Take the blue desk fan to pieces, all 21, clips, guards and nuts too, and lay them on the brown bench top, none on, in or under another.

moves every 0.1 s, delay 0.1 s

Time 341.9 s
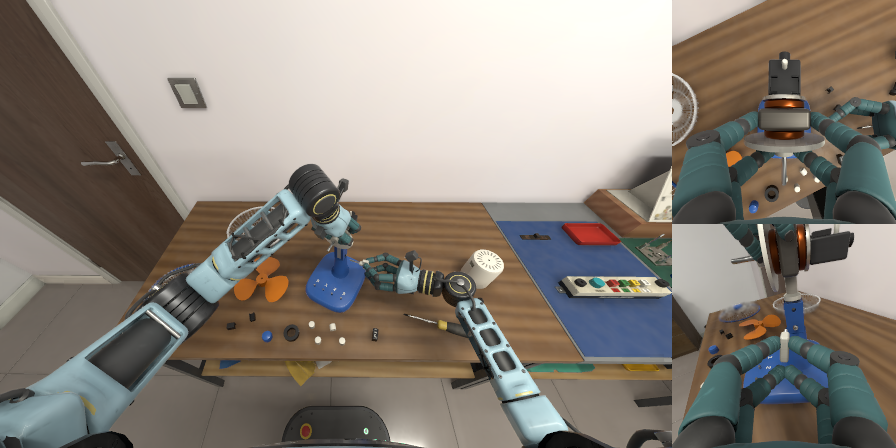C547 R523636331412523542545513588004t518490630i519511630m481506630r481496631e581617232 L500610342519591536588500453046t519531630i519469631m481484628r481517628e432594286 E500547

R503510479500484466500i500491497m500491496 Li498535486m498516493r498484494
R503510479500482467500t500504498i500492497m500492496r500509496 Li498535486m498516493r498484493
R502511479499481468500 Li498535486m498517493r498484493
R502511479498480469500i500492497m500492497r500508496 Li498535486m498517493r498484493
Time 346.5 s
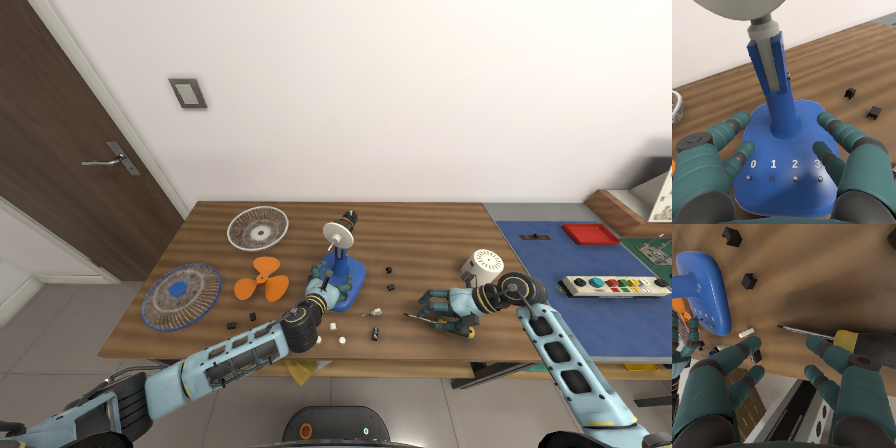C547 R564652306444582512572556459045t519469631i519530631m481531631r481470631e597608222 L498648333533545583589515456068t518542631i519457631m481458631r481541631e412613253 E500547

R531496491463555518500e489505489
R531496490462554519500e491505491
R531496490460553520500e492504495
R529497491461549520500
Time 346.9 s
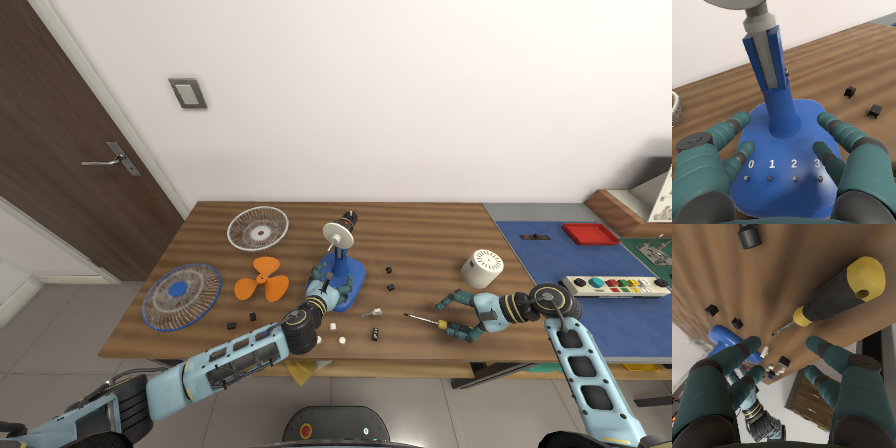C547 R575651303436575519516537408045t519469631i519530631m481531631r481470631e593610218 L498649333534545583588515456068t518542631i519457631m481458631r481541631e412613252 E500547

R521498494472535515500
R511499496485519508500
R503499498
hold
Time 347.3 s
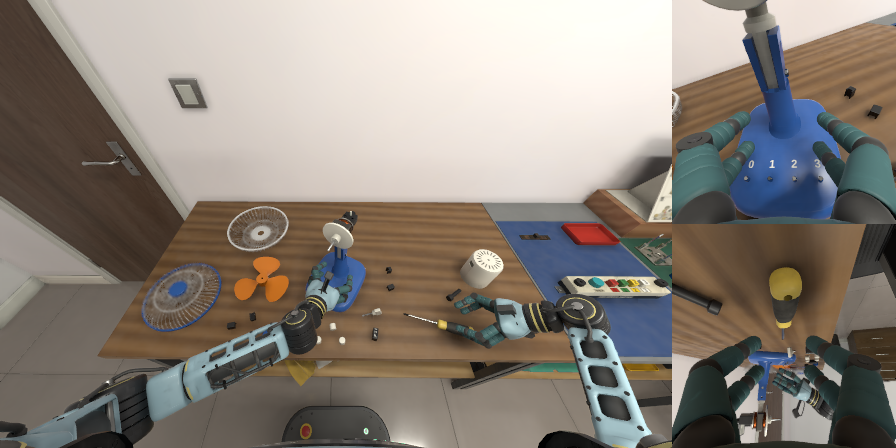C547 R583650301432569523469502405045t519469631i519530631m481531631r481470631e591610217 L498649333533545583588516456068t518542631i519457631m481458631r481541631e412613252 E500547

hold
hold
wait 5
R500499500
hold
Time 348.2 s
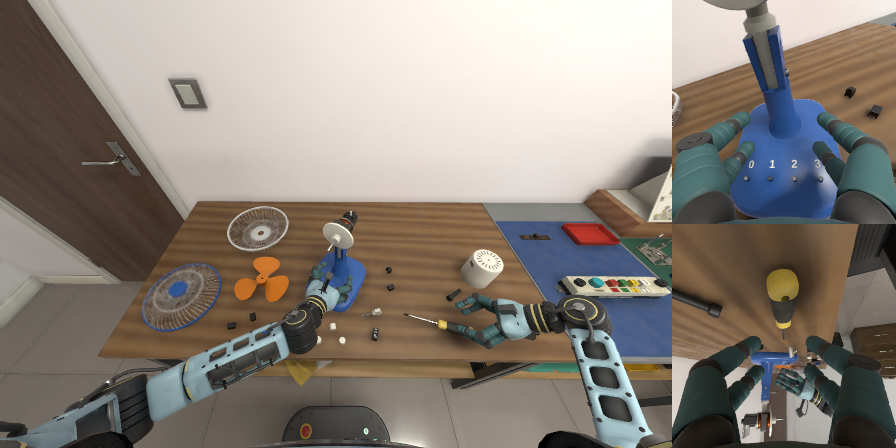C547 R583650301432569524468501405045t519469631i519530631m481531631r481470631e591610217 L498649333533545583588516456068t518542631i519457631m481458631r481541631e412613252 E500547

hold
hold
R496511501 L504503512500499500500
R492523502499500500500 L508507524
R491531503 L511509532
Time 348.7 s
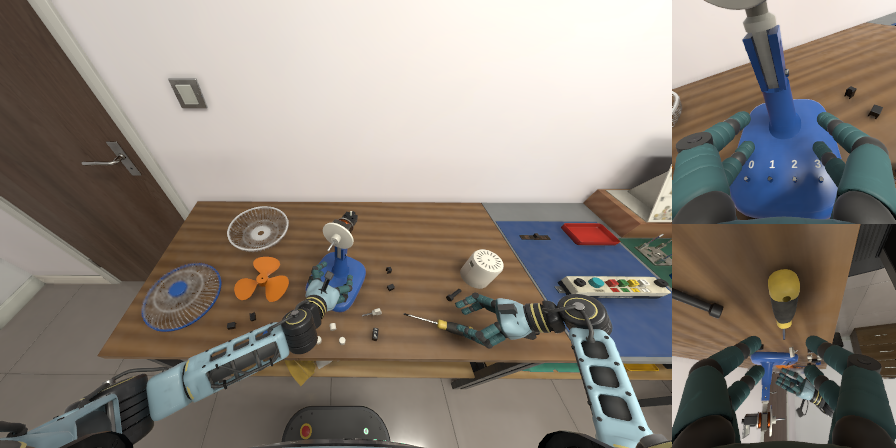C547 R583651301432569524468501405045t519469631i519530631m481531631r481470631e591610217 L498649334533545583589516456068t518542631i519457631m481458631r481541631e413613253 E500547

R492530503 L511509531
R494523502 L508506523
R495515500 L505504515
R497508499 L502501507
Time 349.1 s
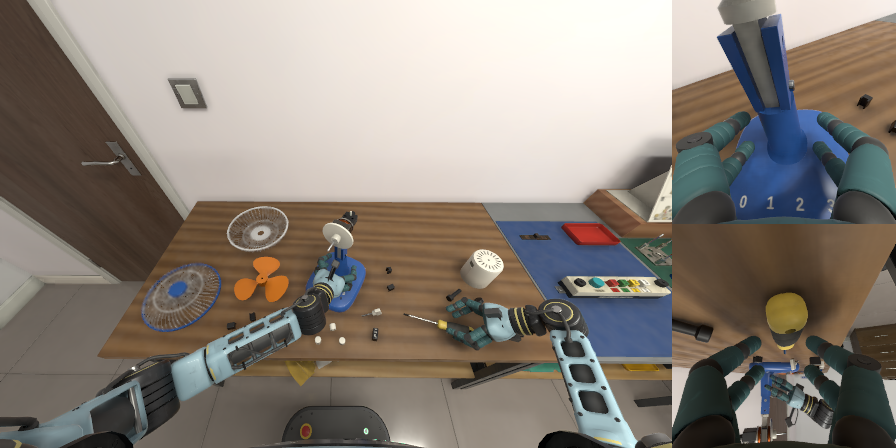C547 R580660302432569523468499405045t519469631i519530631m481531631r481470631e589612219 L502653344533545583589516457068t518542631i519457631m481458631r481541631e420614258 E500547

hold
hold
hold
R499499499
hold
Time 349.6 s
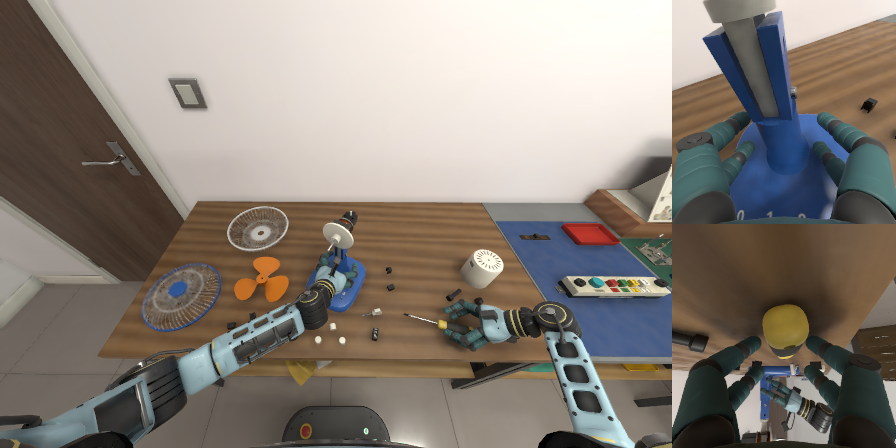C547 R580663302432570523468500405045t519469631i519530631m481531631r481470631e589612220 L503653346533545583589516457068t518542631i519457631m481458631r481541631e422614259 E500547

Rt500512500i500489500m500488500r500512500 Lt500488500i500512500m500512500r500488500
hold
Rt500512500i500489500m500488500r500513500 Lt500488500i500512500m500512500r500488500
Rt500501500i500498500m500498500r500502499 Lt500488500i500512500m500512500r500488500
Rt500515494i500477491m500478491r500522490 Lt500488500i500512500m500512500r500488500
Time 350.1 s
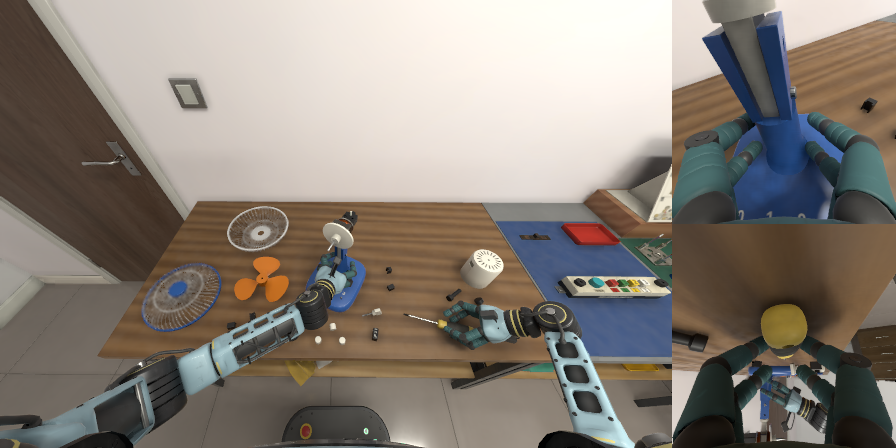C547 R580663302432570523468500405026t519479631i519522631m481520631r481480631e589612219 L503653346533545583589516457046t518531631i519468631m481469631r481531631e422614259 E500547

Rt500529485i500458474m500461475r500539474 Lt500495500i500508500m500510500r500500499
Rt500537476i500450459m500454460r500546460 Lt500495500i500499500m500500499
Rt500535477m500466469r500534470 Lt500485494i500524492m500524491r500473491
Rt500536477i500449458m500465469r500534470 Lt500470485i500544476m500543475r500452475
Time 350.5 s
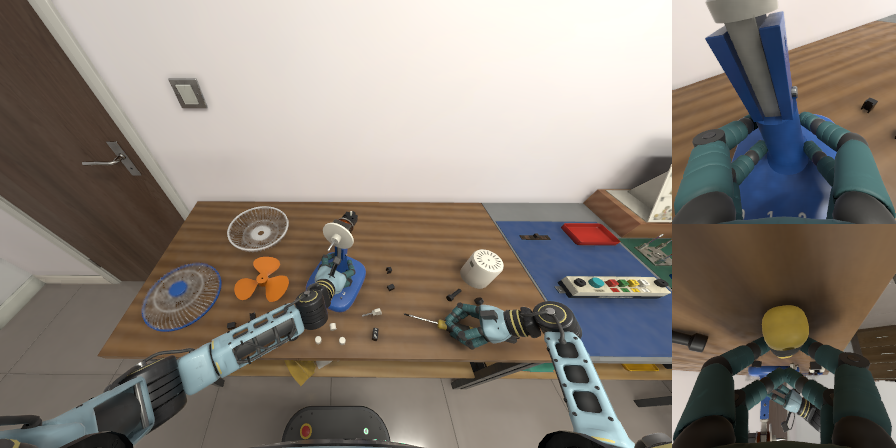C547 R580663302432570523468500405022t519482630i519520630m481505625r481496625e589612219 L502653346533545583589515457034t518522632i519472632m481475632r481530631e422614259 E500547

Lt500462476i500555459m500554458r500444459
R499492499499502500500i500449457 L499500499t500464477
R498479499496505502500e499500498 L499502499501500500500i500554459
R498469498487514505500e499500497 L498503499r500446460
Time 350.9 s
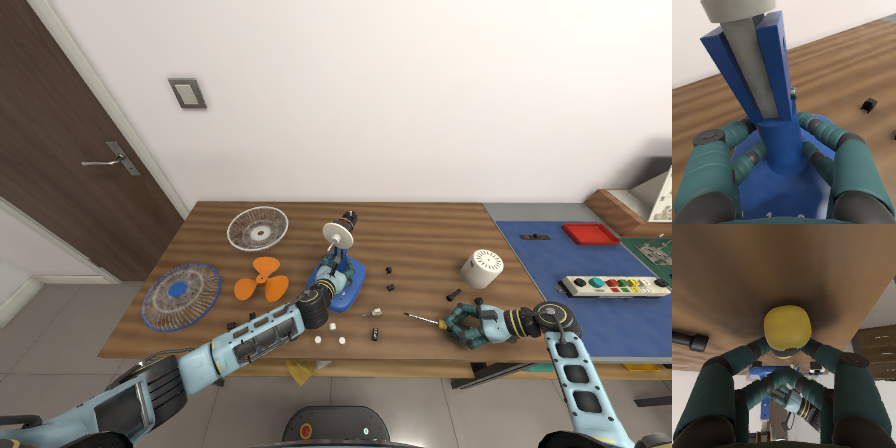C547 R580663302432570523468499405021t519483629i519520630m481505626r481496625e589612219 L503653346533545583589515457029t519519630i519474631m481476631r481526631e422614259 E500547

R496466498473527510500e497502498 L498503498t499466478
R495467498461538515500e495503500
R494469498454545518500e493504501
R494470498452548519500e492505502
